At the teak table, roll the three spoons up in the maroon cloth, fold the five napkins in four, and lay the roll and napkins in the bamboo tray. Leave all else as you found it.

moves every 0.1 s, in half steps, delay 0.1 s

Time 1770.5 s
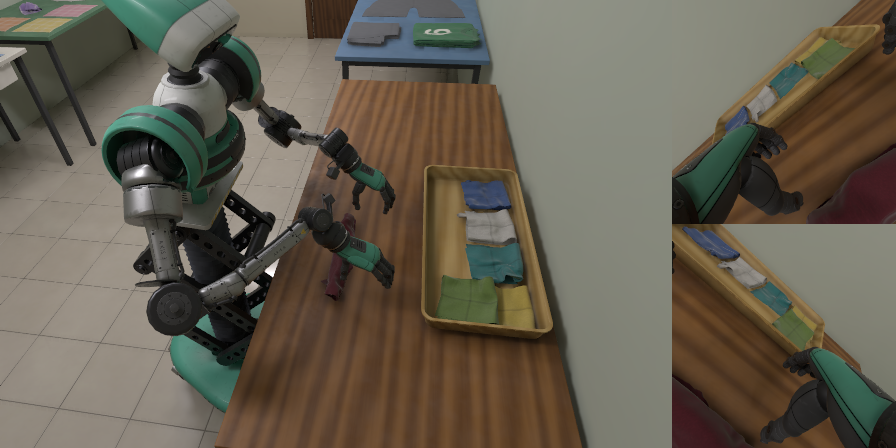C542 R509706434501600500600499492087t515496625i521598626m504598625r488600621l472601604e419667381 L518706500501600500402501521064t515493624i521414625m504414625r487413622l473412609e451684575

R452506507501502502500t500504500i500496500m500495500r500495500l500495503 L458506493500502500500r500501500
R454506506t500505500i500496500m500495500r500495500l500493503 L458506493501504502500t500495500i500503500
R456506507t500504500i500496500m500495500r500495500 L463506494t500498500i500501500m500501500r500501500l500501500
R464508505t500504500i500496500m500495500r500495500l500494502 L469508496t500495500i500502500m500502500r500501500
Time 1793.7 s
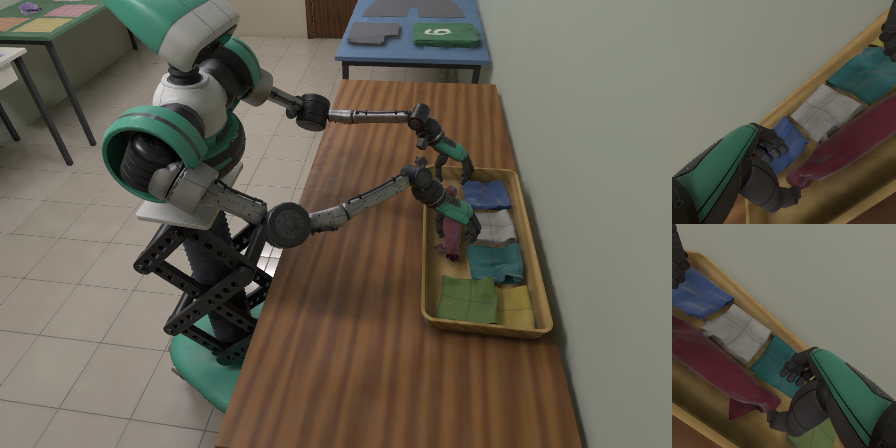C542 R570703467505600499599495491049t515515624i521579625m504579625r487580622l472582609e468659429 L581703528506600499403506523050t515485624i521421625m504421626r487420622l472419609e477666568

R499492498t500498500i500502500m500502500r500502500l500502500 L498492501t500502500i500498500m500498500r500498500l500498500
R497484499t500497500m500503500r500503500 L497482499t500503500i500497500l500497500
R495470498t500497500i500503500m500503500l500503500e502492486 L496470500500498500500t500503500i500497500m500497500r500497500l500497500
R490464498m500502500e501492481 L491464500
R488462495500502500500t500497500i500503500m500503500r500503500l501502500 L490462503t500503500i500497500m500497500r500497500l501497500e503488514
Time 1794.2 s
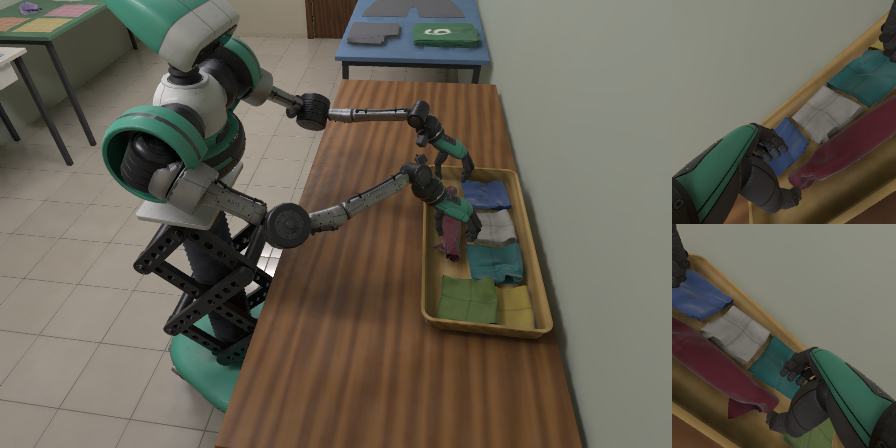C542 R570700467505600499599495491054t515512624i521581625m504581625r487582622l472584609e468658428 L580700528506600499403506523054t515488624i521419625m504419626r487418622l472416609e477666569

R487466496l501502500 L489466501i500498500l501498500
R486470494t500496500i500503500m500503500r500504500l501501501 L488470502t500504500i500497500m500497500r500497500l501498500
R480478492t500498500r500502500l500502500 L481478503l500499500
R474480489t500497500i500503500m500503500r500503500l500500501 L477478503500498500500t500503500i500497500m500497500r500497500l500499500
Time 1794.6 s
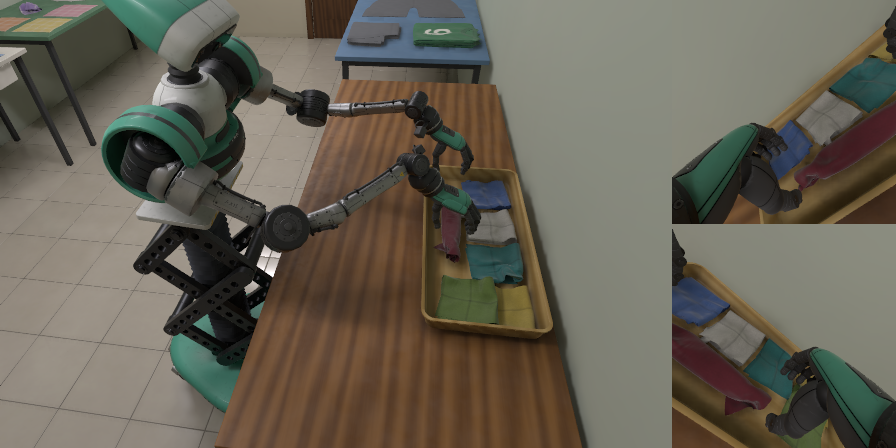C542 R568693466506600499599494490060t515509624i521584625m504584625r487585622l473587609e468657425 L578694529506600499403506522060t515491625i521416625m504416626r487415622l473413609e477664572

R468480485500502500500l500503499 L471478506l500498500
R461480482t500497500i500503500m500504500r501503500 L464478505t501503500i500496500m500497500r500497500
R456480480m500502500l500503499 L458480506l500497499
R451480476500500500500t500496500i500503500m500503500r500503500l500503499 L454482506500500500500t500504500i500497500m500497500r500497500l500497499
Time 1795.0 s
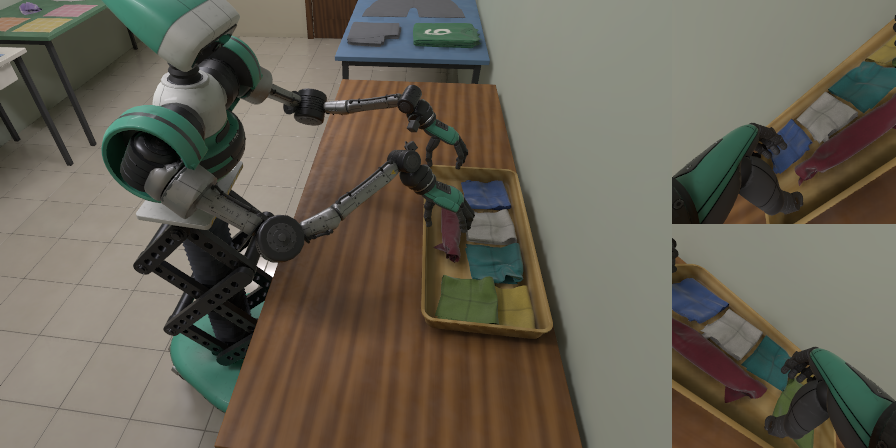C542 R561690463506600499599494490065t515507624i521587625m504587625r487588622l473589609e465660419 L572689529506600499402506521066t515493625i521413625m504413626r487412622l473411609e474665576

R449482475t500497500r500502500 L452480507i500498500r500497500
R444482471500502500500t500496500i500504500m500503500r500503500l500503499 L448480509500498500500t500503500i500497500m500497500r500496500l500497499
R440482471t500498500 L444482509t500502500m500497500l500498499
R437482470500502500500t500497500i500503500m500503500r500503500l500503499 L442482510t500503500i500497500m500496500r500497500l500497499
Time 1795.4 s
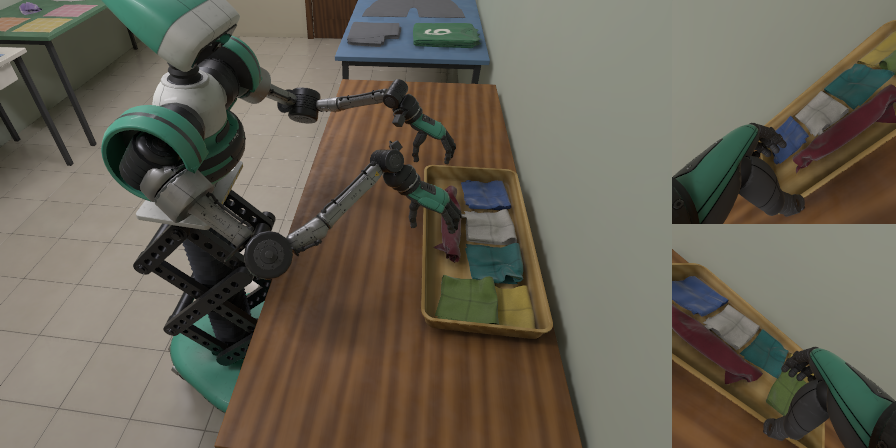C542 R551686458507600499599493489072t515503624i521590625m504590625r488591622l473593608e459663410 L563686531507600499402507521073t515497625i521409625m504410626r487409622l472407608e469667582

R436482468500500500500i500502500m500503500r500503500 L439482509499500498500t500503500i500497500
R435484466500500500500t500497500i500503500m500503500r500503500l500502499e460504449 L439482509t500503500i500497500m500497500r500497500l499496498
R433484467500500500500m500503500r500503500l500502499e457500448 L438484510t500503500i500497500m500497500r500497500
R433486467500502500500t500497500i500503500m500503500r500503500l500502499 L439484509t500503500l500497499
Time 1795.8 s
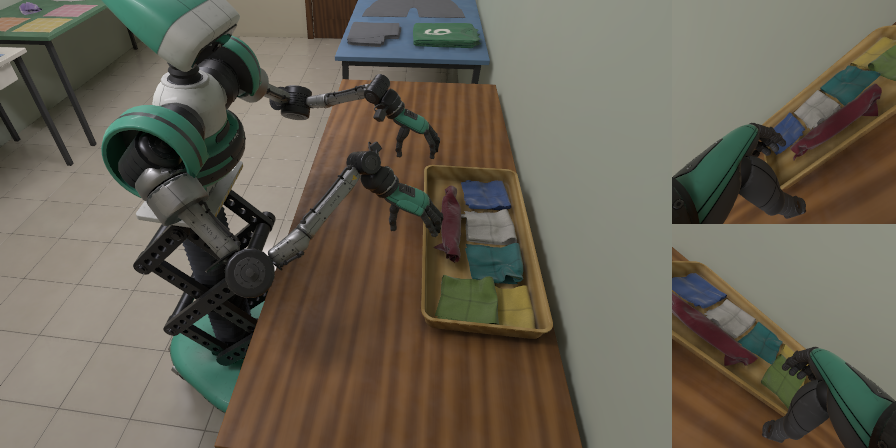C542 R538682451508600499599492488079t515500624i521594625m504594625r488595622l472595607e451665401 L551682533509600499402509520080t515501625i521406625m504406626r487405622l472405607e462668589

R435486466t500497500m500503500l500503499 L439484509500498500500t500503500i500497500m500497500r500497500l500496498
R436488468500500500500t500497500i500503500m500503500r500503500l499504498 L439488509l500495498
R439486469500500500500t500498500m500503500l499504498 L442488510t500503500i500497500m500497500r500497500l499495498
R440488471t500498500i500503500m500503500r500503500 L444488509500500500500l499496498e467486533
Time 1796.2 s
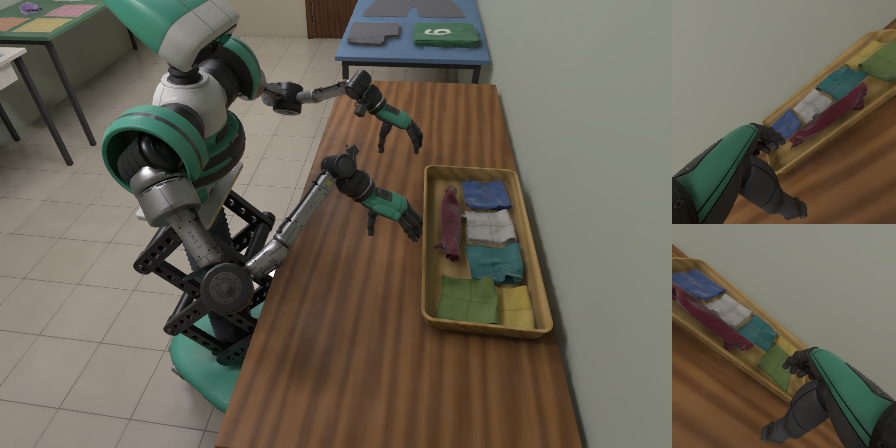C542 R525679445509600499599491488086t515496624i521597625m504597625r488598622l473597606e442665391 L539679534509600499402509519087t515504624i521402625m504402626r487402622l473404607e455667595

R443488469500502500500t500497500i500503500m500503500r500503500l500503499 L447488507t500503500i500497500m500497500r500497500l499497498e467484533
R447490471r500503500 L452490507
R450490474t501498500i500502500m500502500l500502499 L454490506500500500500t500502500i500497500m500496500r500496500l500496498
R457494478500500500500t501498500i500502500m500502500r500502500 L458492506t500502500
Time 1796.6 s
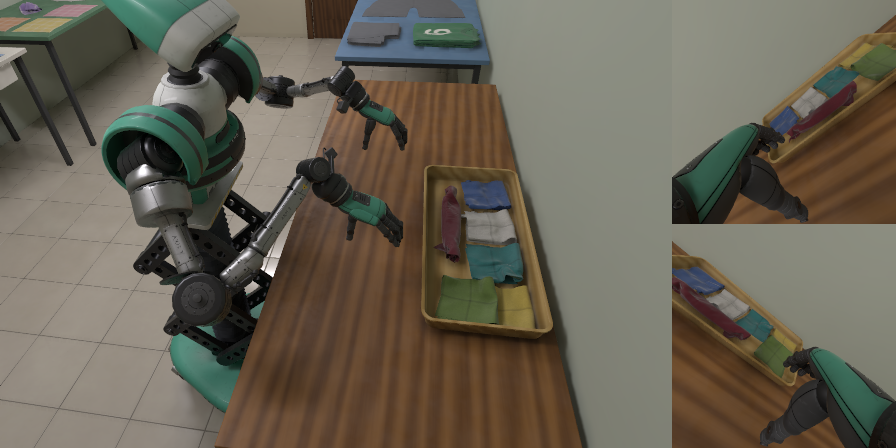C542 R514677439510599499599490487093t514492624i521601625m504601625r487601622l472601604e432663383 L528677536510600499402510519094t515508624i521399625m504399626r487399622l472402606e448664602

R462494479t500497500i500502500m500503500r500503500l500503498 L463492506t500503499i500498499m500497499r501497500l500495497
R468494483i500502500m500503500 L471494506500500500500
R475494486r500502500 L477496503i500498499m500498499r500498500l499497499
R482496491t500497500i500502499m500503500r500502500l499504498 L483498502t500502499i500497499m500498500r500498500l499496498
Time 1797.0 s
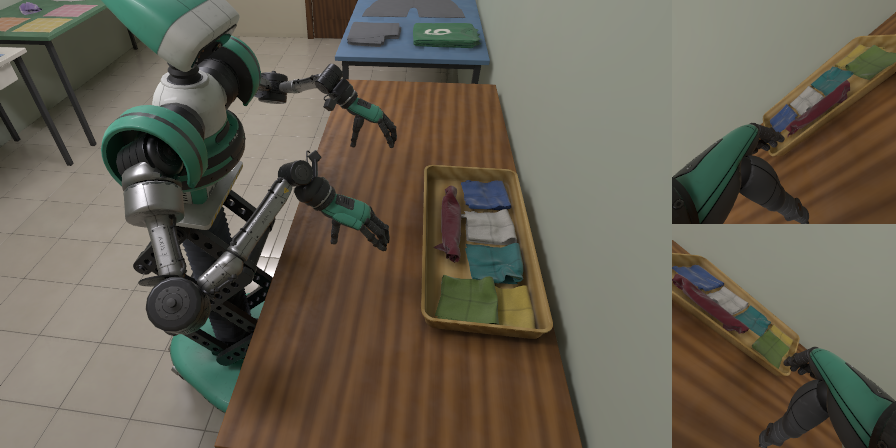C542 R506676435510599499599489487096t515490623i521604625m504604626r487604622l473601604e424660378 L520675537510599498402511519096t515510624i522397625m504396625r488395622l473399604e442662605

R488498495500500500500r500502500 L489498501
R494500497 L494498501
hold
hold
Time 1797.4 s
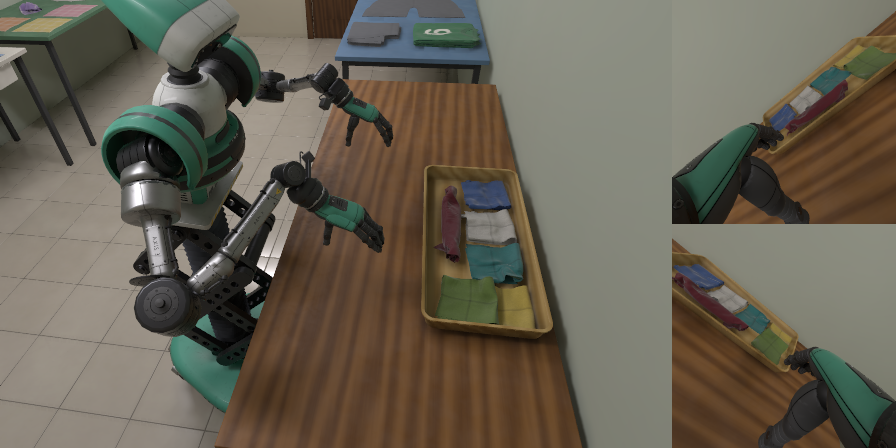C542 R503675434511599498599489487096t515488623i521605624m504606626r487607622l472604602e421658376 L518675537510599498402510519096t515512623i522394624m503394625r488393622l472395602e441662606

hold
hold
hold
hold
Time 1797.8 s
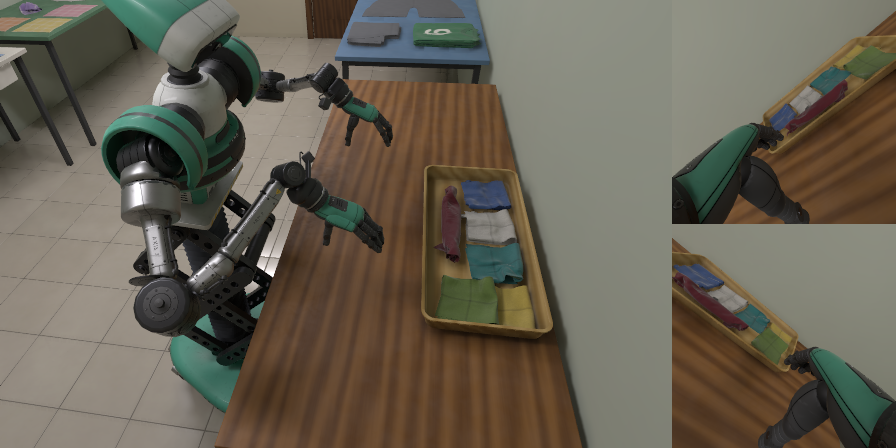C542 R503675433510599498599490487096t515488623i521606624m504607626r487607622l472604602e421658376 L518675537510599498402510519096t515512623i522394624m503394625r488393622l472395602e441662606

hold
hold
hold
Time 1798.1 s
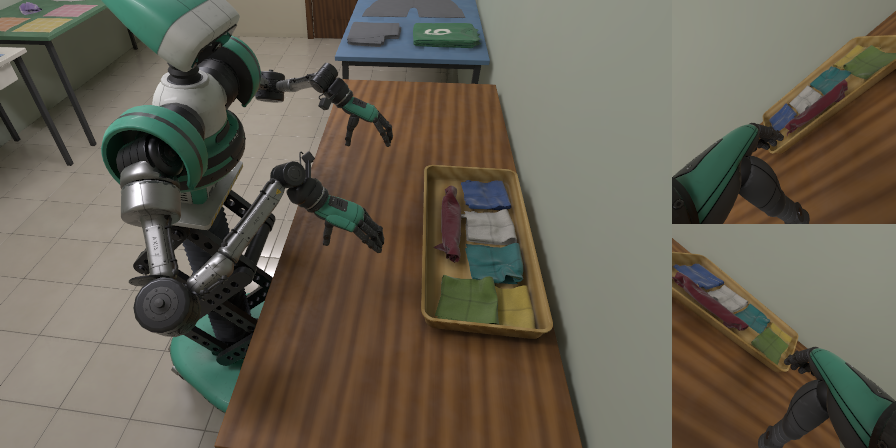C542 R503675433510599498599490487096t515488623i521606624m504607626r487607622l472604602e421658376 L518675537510599498402510519096t515512623i522394624m503394625r488393622l472395602e441662606

hold
hold
hold
hold
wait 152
done
